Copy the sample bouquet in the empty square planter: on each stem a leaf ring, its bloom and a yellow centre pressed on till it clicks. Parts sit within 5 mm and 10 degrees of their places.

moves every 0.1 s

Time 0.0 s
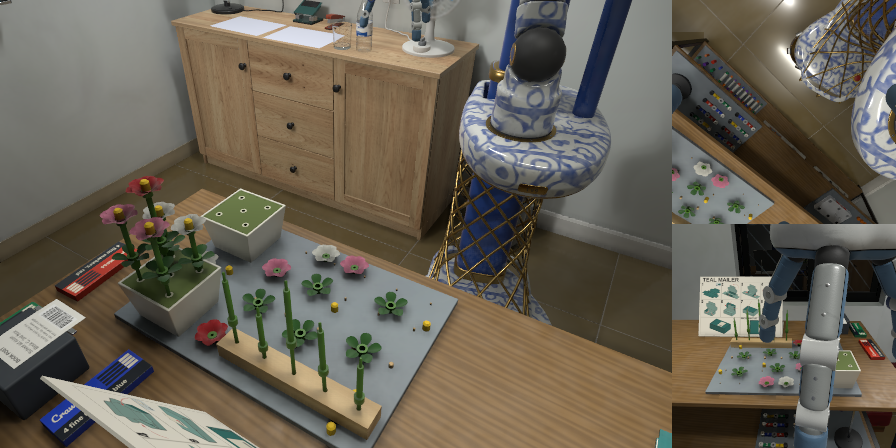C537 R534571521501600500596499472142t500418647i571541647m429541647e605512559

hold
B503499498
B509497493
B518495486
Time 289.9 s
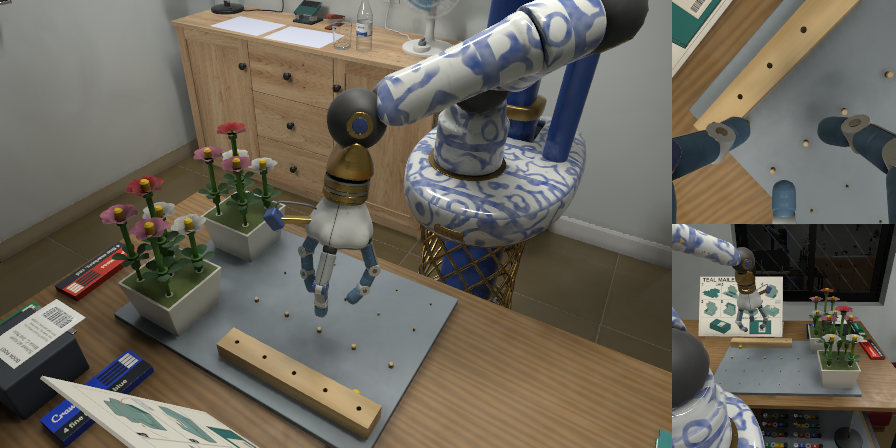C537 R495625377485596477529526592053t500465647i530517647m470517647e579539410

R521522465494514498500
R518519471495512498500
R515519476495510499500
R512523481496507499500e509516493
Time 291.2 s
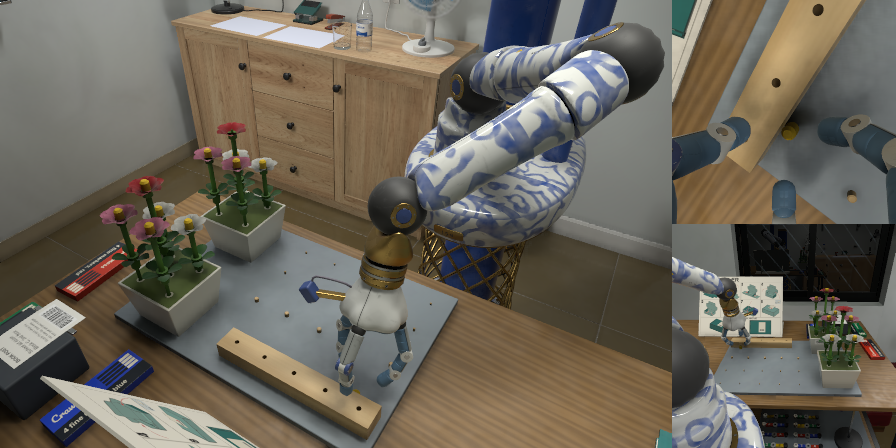C537 R505647360482594471551534579050t500467648i529517647m471517647e586553403

Rt500524491
Rt500526487
Rt500524485
Rt500519486
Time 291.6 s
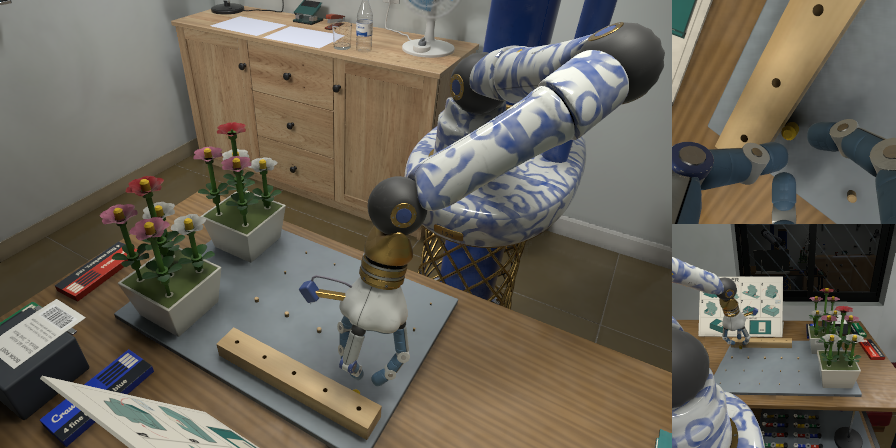C537 R505647360482594471551534579024t500494638i523513647m477513647e586553403

Rt500517486
R500500500t500514488
Rt500513489
Rt500512484
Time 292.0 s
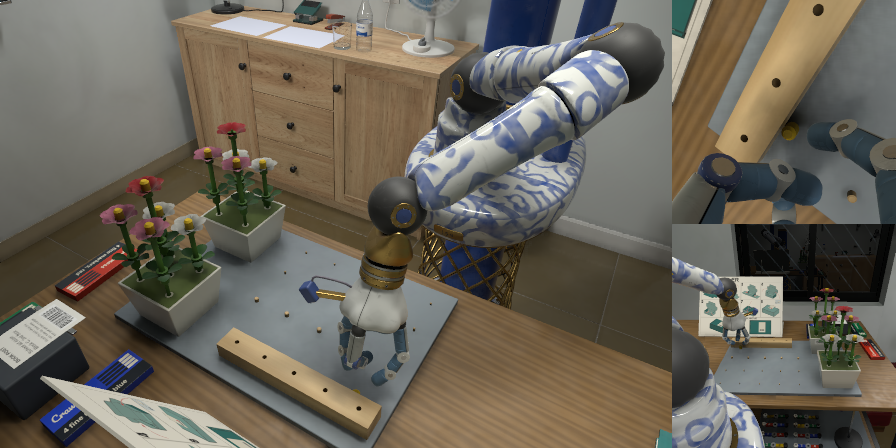C537 R505647360482594471551534579030t500517622i523513647m477513647e586553403

Rt500510487
Rt500505491
R500501500t500500498
R498508497t500499500
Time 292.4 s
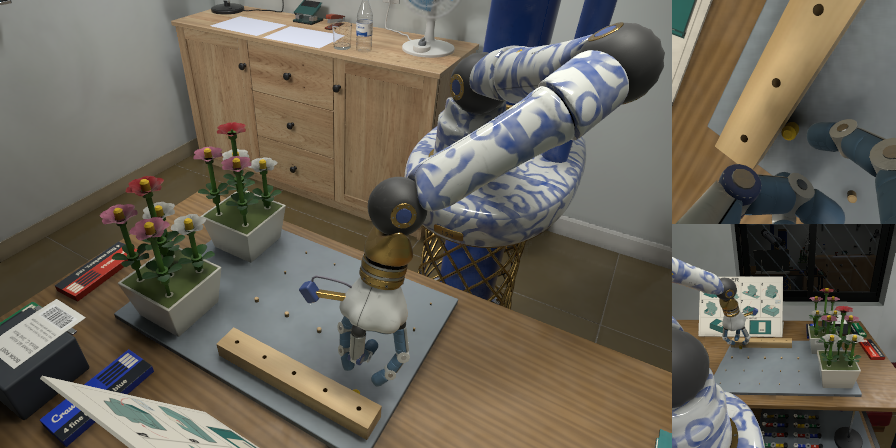C537 R505647360482594471551534579037t500527607i523513647m477513647e586553403

R497515495t500499500
R497517495t500500499
R497514496t500500498
R498508498t500501498
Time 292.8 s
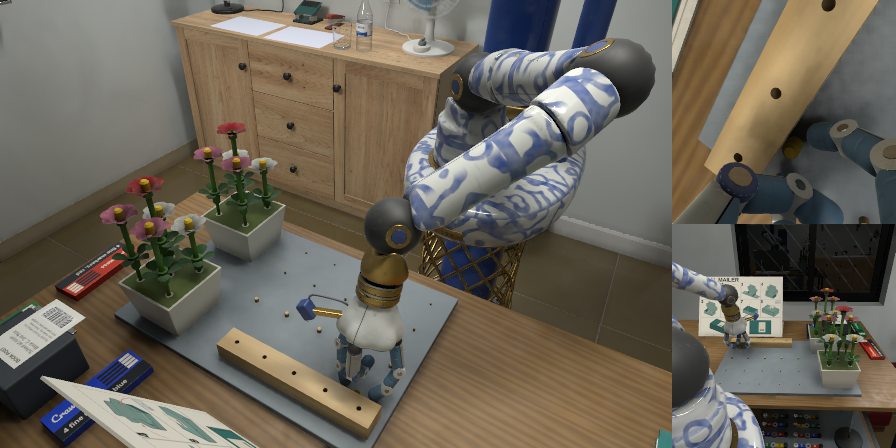C537 R504653357482594471551534579037t500526606i523513647m477513647e583557401

Rt500501498
Rt500501498
hold
R500500500t500500498i498498501m502499501
Rt500500498
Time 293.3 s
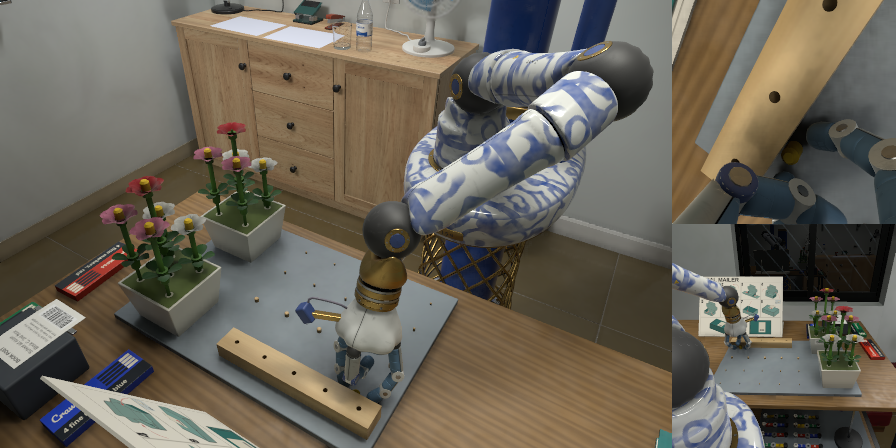C537 R504654357481594471551534579036t500527603i522513647m478513647e583557400

Rt500500498i497499501m502499501
Rt500501498i497499501m503498501
Rt500501499
Rt500501501i498498501
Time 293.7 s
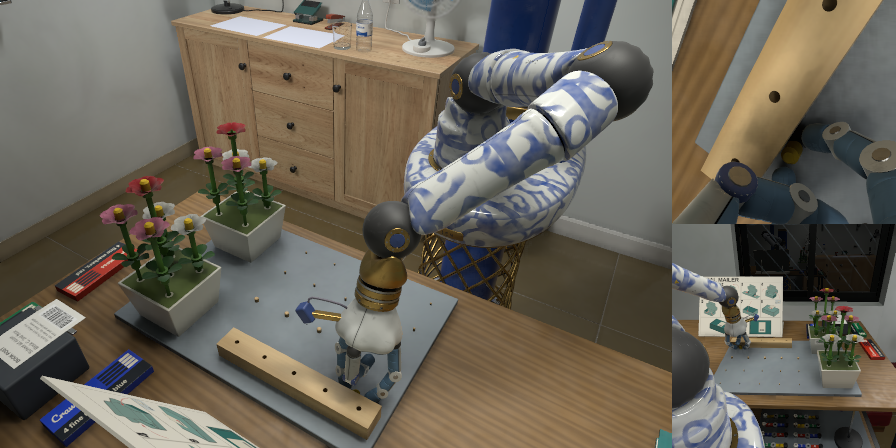C537 R504654357482594471551534579032t500528601i519511648m481511648e583557400

Ri498498501m503499501
Ri498498500
Ri497499500m503499500
Ri497499500m503499500
Ri497499500m503499500
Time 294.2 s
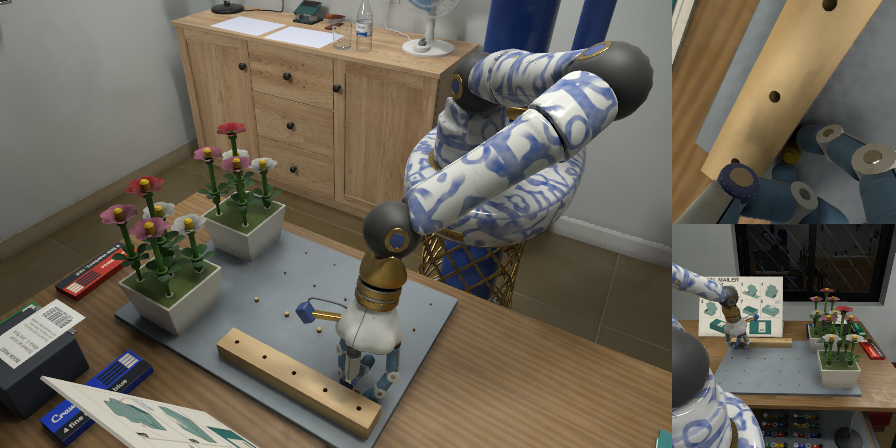C537 R504654357482594471551534579028t500528602i516509649m484509649e583557400

R500500500t500500499i497498500
Rt500499500i496498499m502500500
Rt500500501i495497499m498502500
Rt500500501m504498499
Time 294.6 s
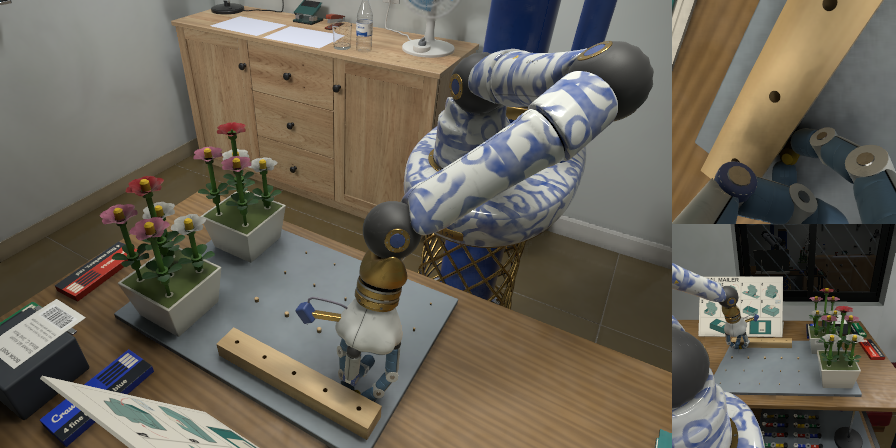C537 R504654357482594471551534579024t500528602i513507648m485509649e583557400

Ri496498499m503498500
Ri495498498
Rt500500499i494498497
Ri493498497
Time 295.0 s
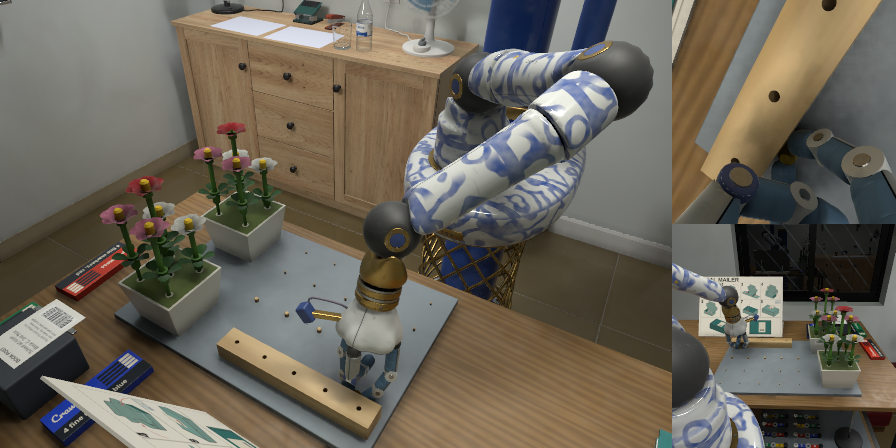C537 R504654357482594471551534579022t500528602i511505648m486508650e583557400

hold
Rt500500501
Ri493499497
hold
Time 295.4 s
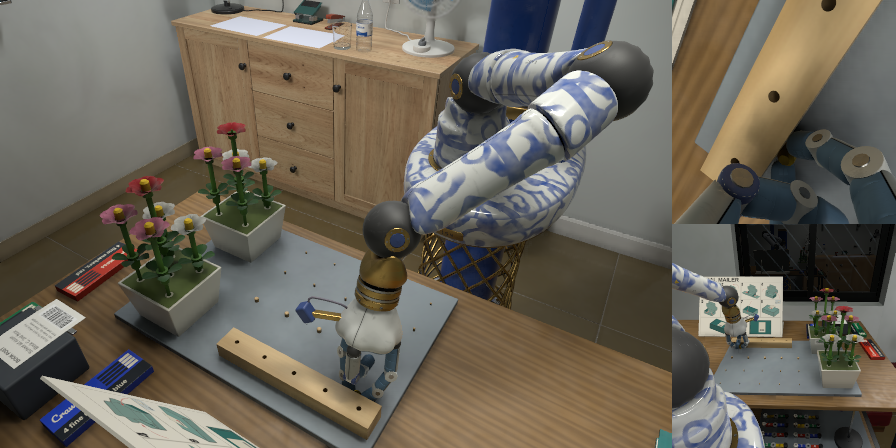C537 R504654357482594471551534579021t500528603i510505648m485508650e583557400

hold
hold
R501492501
R502484503e505492504
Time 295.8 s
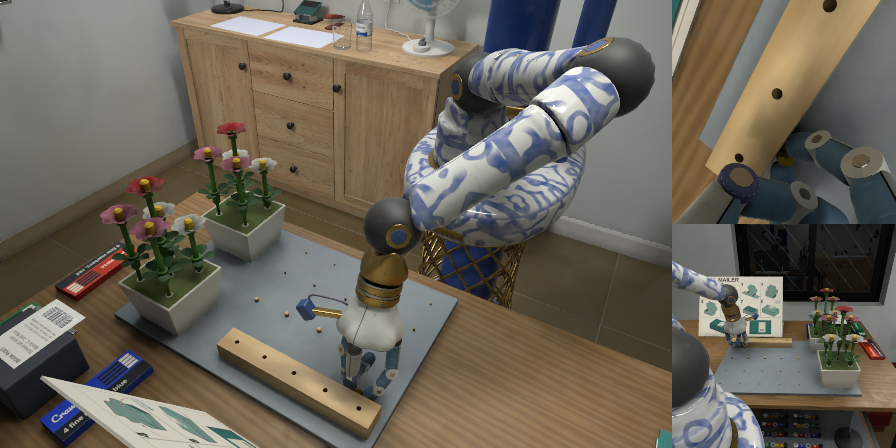C537 R504651358482594471551534579021t500528603i509505647m484508650e583556401

R503483506e507491505
R503485507e505490506
R497484513e501488506
R490483521e496486506
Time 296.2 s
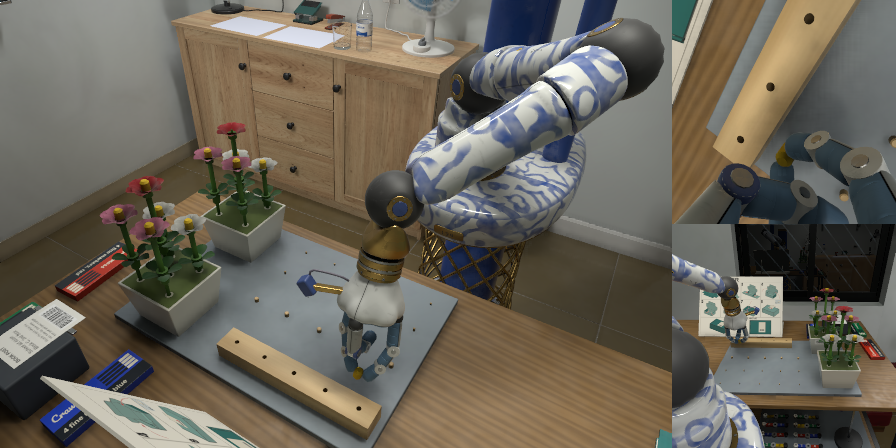C537 R504644363481594471551534579021t500528603i508505647m484508650e586551404

R483478530e491481507
R479474537500501500500e488478509
R477471540e487477511
R477471540501501500500e486479511
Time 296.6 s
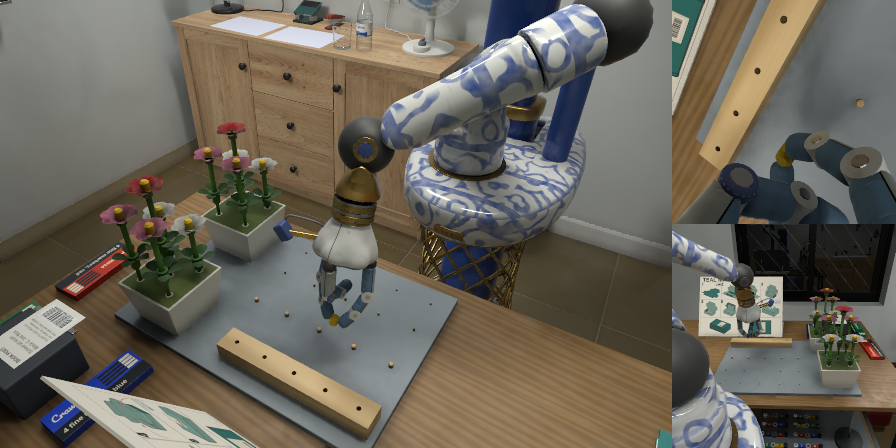C537 R495633379481594471551535578021t500528603i508505647m484508650e581542408

R478471540e485480511
R477471540501501500500e484481512
R477471540e483482512
R477472540501501499500e482483512
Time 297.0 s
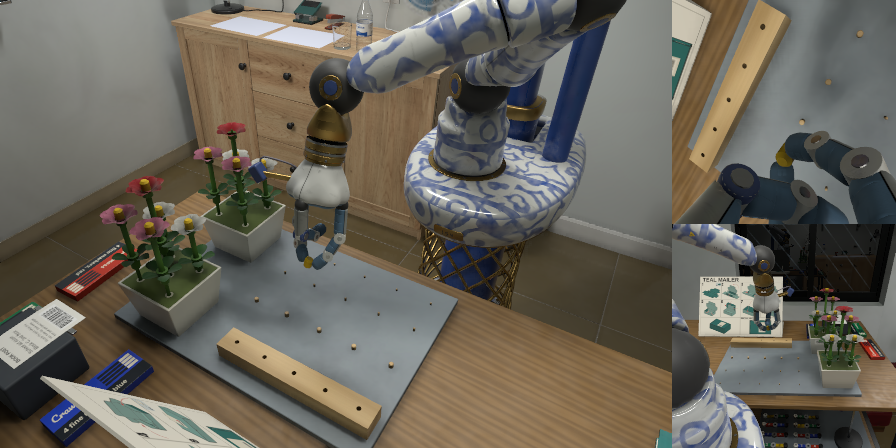C537 R485620397481594471552535578021t500528603i508505647m484508650e574533413

R477471540e481484513
R477471540501501500500e482485513
R477471540e481486513
R477471540500501500500e480487514
